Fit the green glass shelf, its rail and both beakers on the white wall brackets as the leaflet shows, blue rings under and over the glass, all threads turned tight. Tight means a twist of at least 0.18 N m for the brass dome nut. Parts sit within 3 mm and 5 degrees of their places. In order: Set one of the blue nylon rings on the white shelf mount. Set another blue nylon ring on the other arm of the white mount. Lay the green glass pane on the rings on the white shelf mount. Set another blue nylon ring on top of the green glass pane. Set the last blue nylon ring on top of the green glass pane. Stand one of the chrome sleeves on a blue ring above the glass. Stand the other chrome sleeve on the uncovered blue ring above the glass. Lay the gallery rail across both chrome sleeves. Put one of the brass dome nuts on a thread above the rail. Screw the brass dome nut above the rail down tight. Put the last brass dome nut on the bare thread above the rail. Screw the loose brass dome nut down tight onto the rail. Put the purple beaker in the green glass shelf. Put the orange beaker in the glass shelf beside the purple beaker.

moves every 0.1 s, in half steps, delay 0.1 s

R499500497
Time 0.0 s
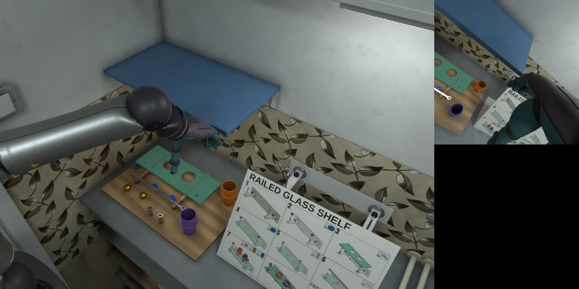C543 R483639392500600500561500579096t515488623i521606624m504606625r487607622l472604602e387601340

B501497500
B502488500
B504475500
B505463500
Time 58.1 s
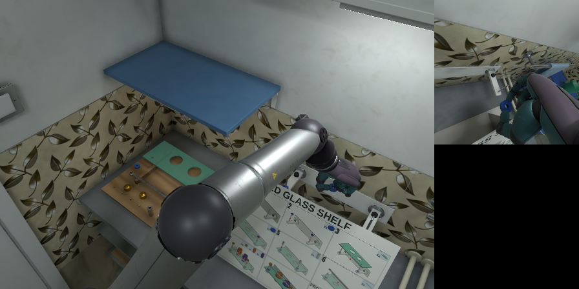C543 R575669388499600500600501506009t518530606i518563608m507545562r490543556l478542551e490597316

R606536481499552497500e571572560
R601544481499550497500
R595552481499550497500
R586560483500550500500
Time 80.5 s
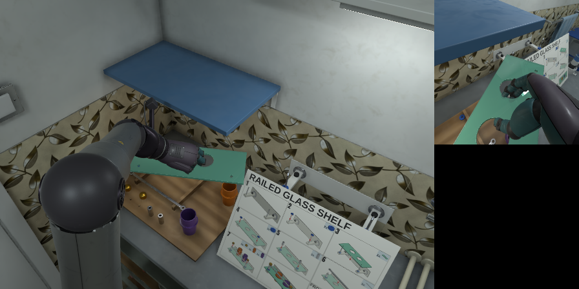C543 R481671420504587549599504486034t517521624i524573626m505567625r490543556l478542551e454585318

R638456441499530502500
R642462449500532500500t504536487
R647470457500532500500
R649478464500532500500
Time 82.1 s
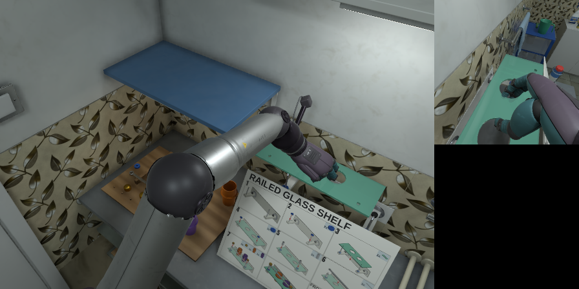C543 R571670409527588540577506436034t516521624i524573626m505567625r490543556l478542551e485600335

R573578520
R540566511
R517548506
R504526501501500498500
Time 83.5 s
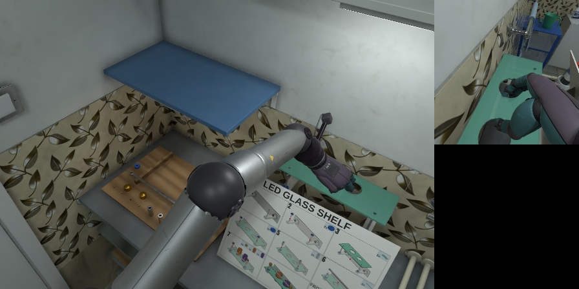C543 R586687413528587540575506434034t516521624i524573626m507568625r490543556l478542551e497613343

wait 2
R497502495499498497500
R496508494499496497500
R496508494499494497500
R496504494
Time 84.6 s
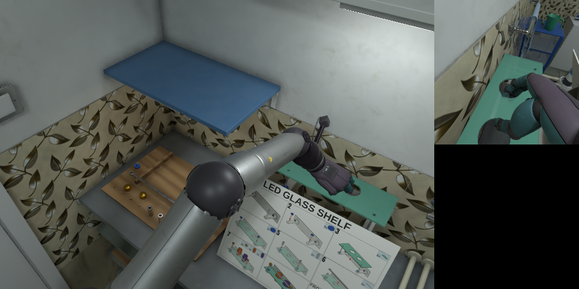C543 R586689413528587540577505436034t516521624i524573626m507568625r490543556l478542551e496613343

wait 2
R499498497
R499502497
R499506497
R499510497
R499510497
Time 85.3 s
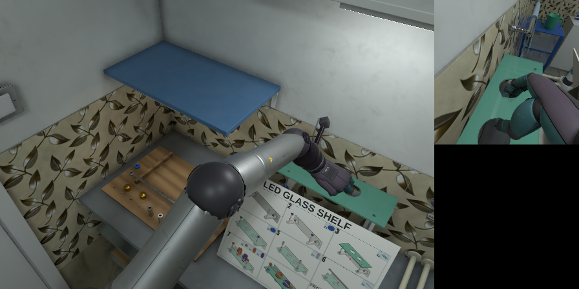C543 R586690413528587540577505436034t516521624i524573626m507568625r490543556l478542551e496613343

R499510497
hold
hold
hold
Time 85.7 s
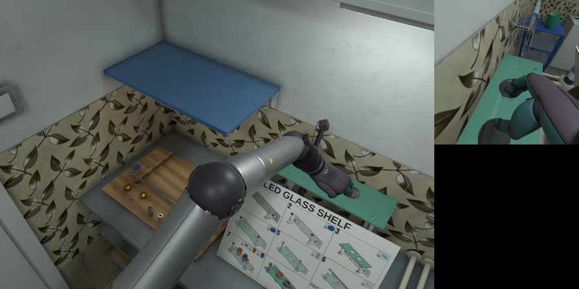C543 R586692413528587540577505436034t516521624i524573626m507568625r490543556l478542551e497614344

hold
R497504497
R497512497
R497528497
R499540497
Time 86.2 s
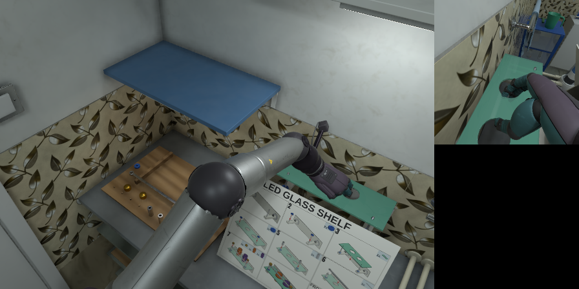C543 R586693413528587540577505436034t516521624i524573626m507568625r490543556l478542551e497614344

R499550497
R499552497e515526513
R497550497
R497546497
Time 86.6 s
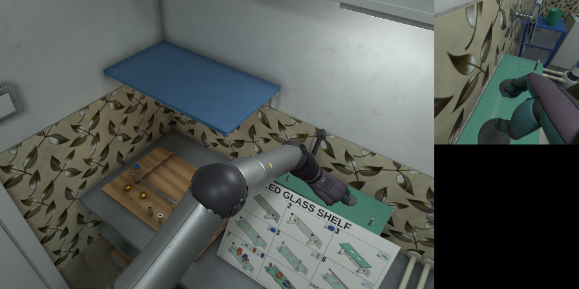C543 R586701413528587540577505436034t516521624i524573626m507568625r490543556l478542551e498617346

R497534497
R499522497
hold
hold
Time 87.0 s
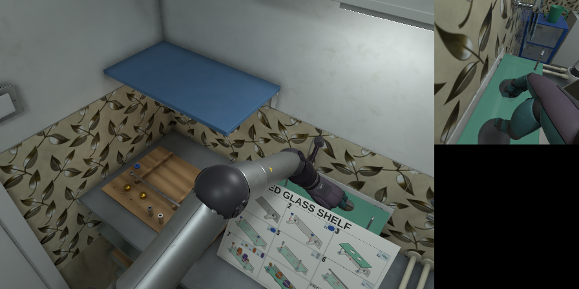C543 R586707413528587540577505436034t516521624i524573626m507568625r490543556l478542551e499620347

hold
R497496497t506536487m499489496
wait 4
R499500497t503519495i498488497m500494498
Rt500499500i500499500m500499500
Rt500498500i500502500m500502500
Rt500497500i500504500m500504500
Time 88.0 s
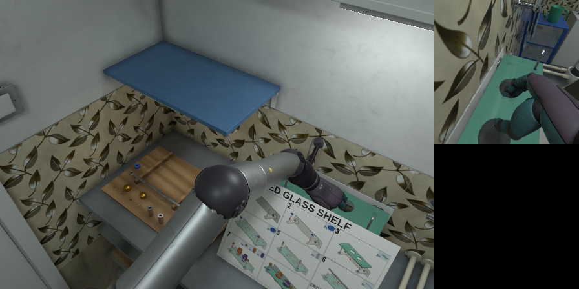C543 R586707413528587540577504436036t515520624i524573626m506568625r490543556l478542551e499620348

Rt500492500i500510500m500512500r500499502l500499501
Ri500510500m500513500r500500504l501497503
Rt500496500i500503500m500508500r500499504l500499504
Ri500498500m500502500l500499503
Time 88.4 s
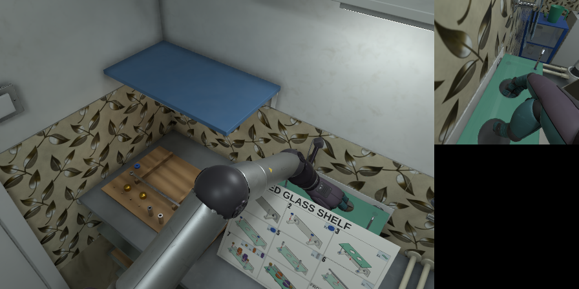C543 R586707413528587540577505436053t515512624i524582626m506579625r490543558l478541552e499620348

R498494499t500502500m500499500r500497504l500501504
R498488499r500498504l501499504
R498478499r500499504l501499504
R499466497r500500502
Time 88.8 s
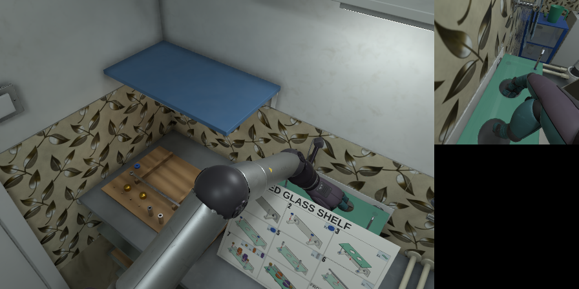C543 R586707413528587540577505436053t515513624i524581626m506581625r490540563l478540557e499620348

R499462497r500500502
R501462498
R499470497
R499480497
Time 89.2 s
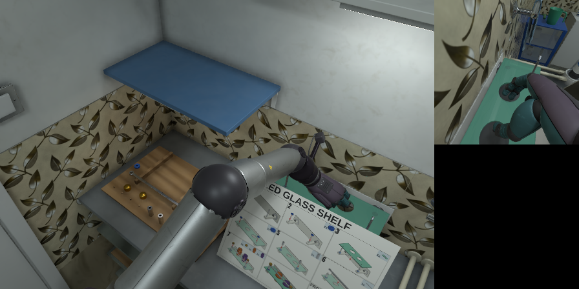C543 R586702413528587540577505436052t515513624i524581626m506581625r490540566l479539559e498618346

hold
hold
hold
hold
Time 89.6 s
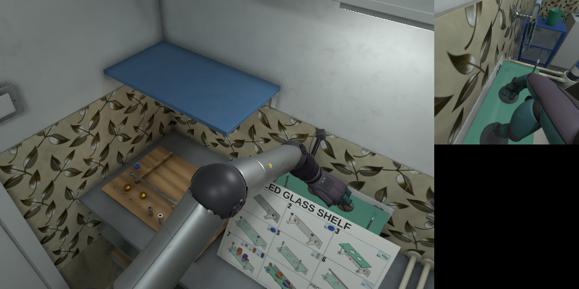C543 R586700413528587540577505436052t515513624i524581626m506581625r490540566l479539559e498617346

Rt504502500i500503500m500501500
Rt530518498i501519498m500512502r500499505l500500501
Rt550540486i502542488m500538499r498509535l500499513
Rt548560469i502548480m499557487r494552554l493521540
Rt519568456i501540476m498556476r492596530l481564537
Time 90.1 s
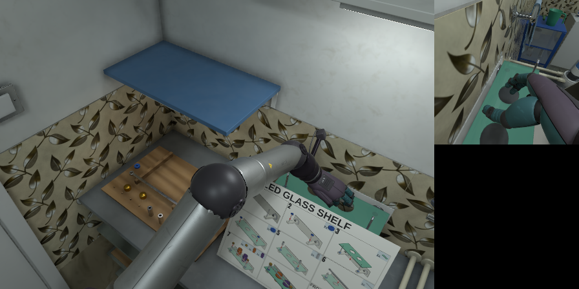C543 R586700413528587540577505436056t556538618i526611620m506607627r490541589l479537568e498617346

Rt488556461i501522483r495589500l480580511
Rt487529478i501511490l485558488
Rt493508495i499500500m500502498r500513490
Rt500492507i493478518m499479514r500493504l499503497
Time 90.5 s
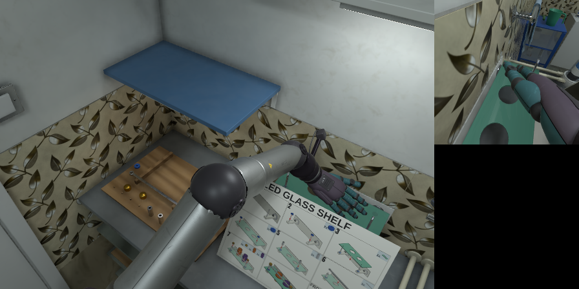C543 R586700413528587540577505436031t560601575i527643598m504652604r483638605l458616591e498617346

Rt494478513i490445530m499432520r502451516l502483510
Rt482465512i493419522m501401488r506412494l512441509
Rt469457501i497430507m502421458r506419461l518427483
Rt471465494i500459497m503462452r504455447l515444459
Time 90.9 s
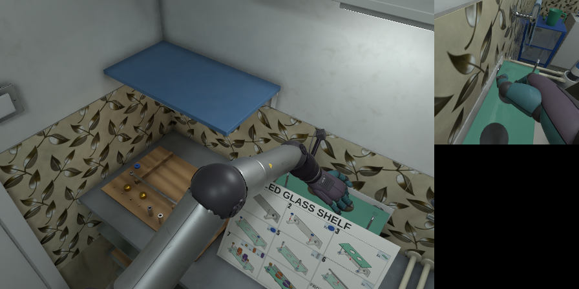C543 R586700413528587540577505436000t548575589i516575629m504563612r488565612l465576603e498617346

Rt481478493l511479463
Rt491491495i500496499
Rt496497497l501500495
R496492499500498500500t497497498i500498499
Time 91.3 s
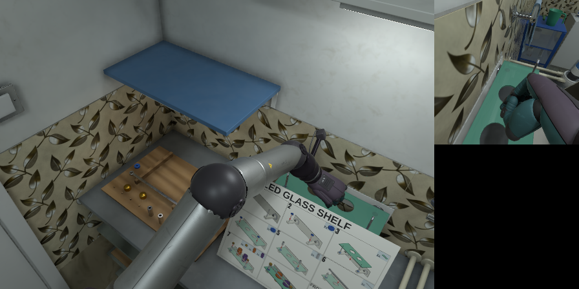C543 R586700413528587540577505436000t523547581i517550625m506544575r490541567l478538561e498617346

R490482499500496500500
R477462499497490501500i500499500
R461442495497484501500i500498500
R444424492495478503500i500498500e470440452
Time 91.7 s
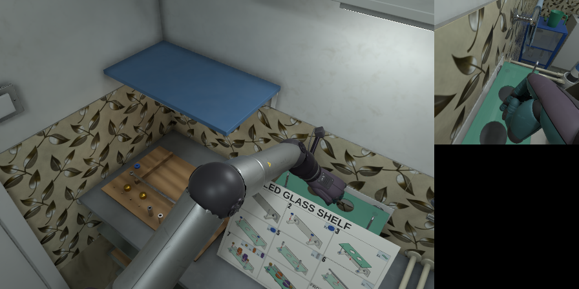C543 R584697413527588540579504438000t521544580i517548625m506544574r490541566l478539560e497615345

R424408489492470504500i500500501
R404400485492464506500
R391400480490460505500
R379410476490458505500i500499500
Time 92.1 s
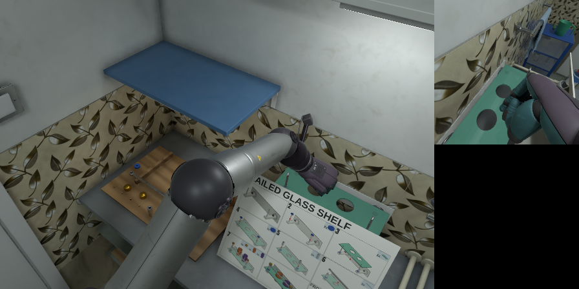C543 R572684412519589541587504451000t521544580i517548624m506544574r490541566l478539560e491605337

R372422472488456504500i500498500
R364436471486456504500i500499500
R358450471486456504500i500501500
R353466474484456503500
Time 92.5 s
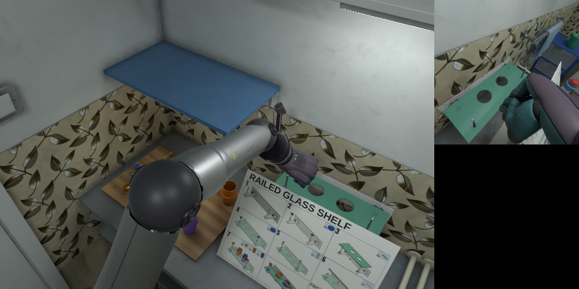C543 R553672408508592538596503472000t521544580i517547624m506544574r490541566l478539560e479593324

R351484477485454501500
R351502486483454501500i500502501
R351522496483454501500i500502501e447480463
R355540510481454500500e468490483
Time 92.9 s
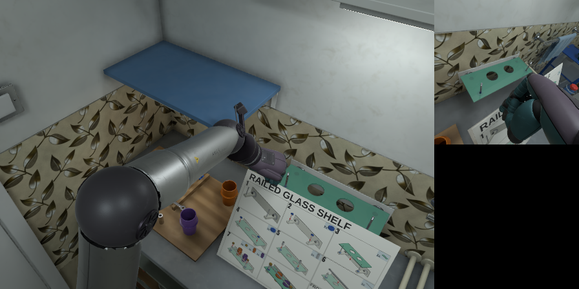C543 R530669405499595531600502495000t521544580i518546624m506544574r490541566l478539560e466586315

R363556526482454498500e489498503
R374570542482454496500e510506527
R385580559482454496500
R400586572483454494500
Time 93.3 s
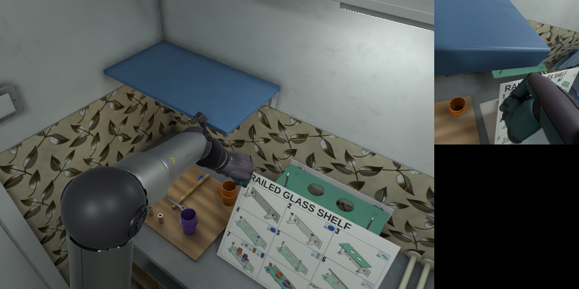C543 R509678409494598521598501519000t521544580i518547624m506544574r490541566l478539560e463585314

R413592585485454495500
R425592597487456494500
R435594605487456494500
R446592611490458492500
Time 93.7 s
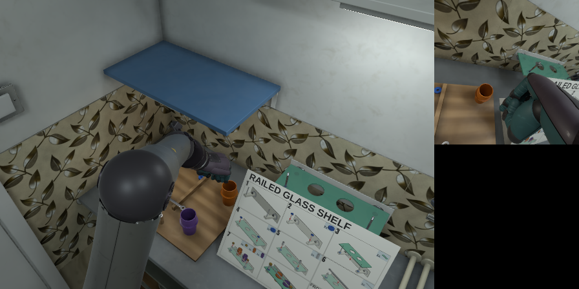C543 R495692422493599511591501542000t521544580i518547624m506544574r490541566l478539560e470590326

R455592616490458492500e545578616
R464590619492460491500e540586615
R472588621494460492500
R478588623496462492500
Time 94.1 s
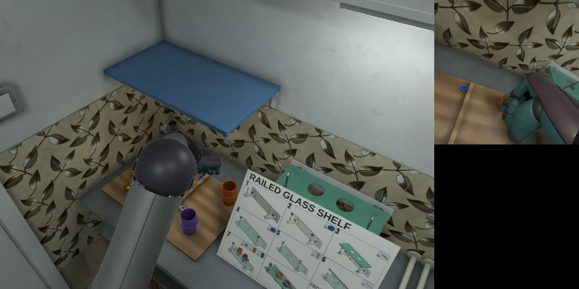C543 R488706440496600504579501561000t521544580i518547624m506544574r490541566l478539560e477601344

R484590623496462492500
R490590613498466493500
R495586591497472495500
R500574563499480496500
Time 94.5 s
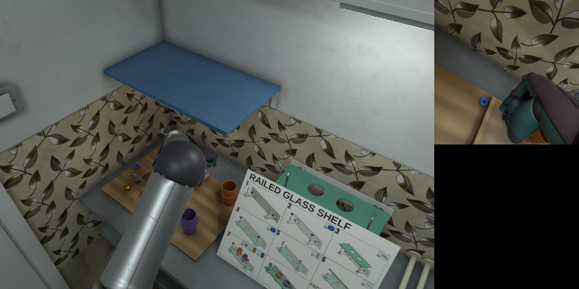C543 R486720458499600500566501575000t521544580i518547624m506544574r490541566l478539560e480617361

R501558536
R501538515e506536521
R501520504e505520510
hold
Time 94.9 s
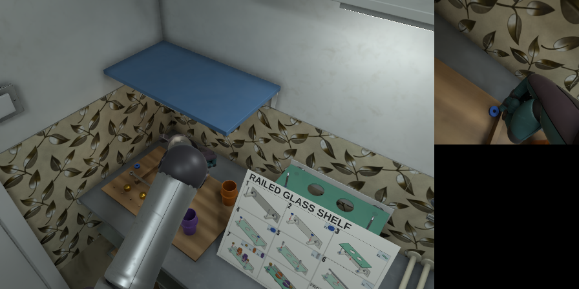C543 R485730464500600499561500579000t521544580i518547624m506544574r490541566l478539560e481627368

hold
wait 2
R501500496
R503506497
R504510495
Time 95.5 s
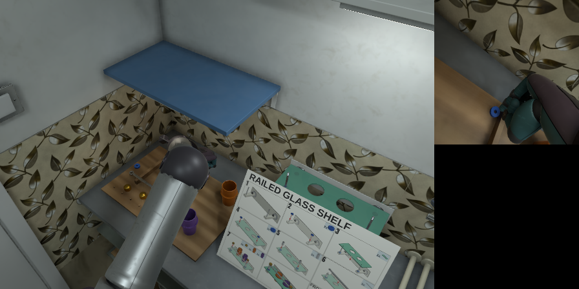C543 R486730465500600500561500579000t521544580i518547624m506544574r490541566l478539560e481628369

R501512496
R499514497
R499514497
R501514498
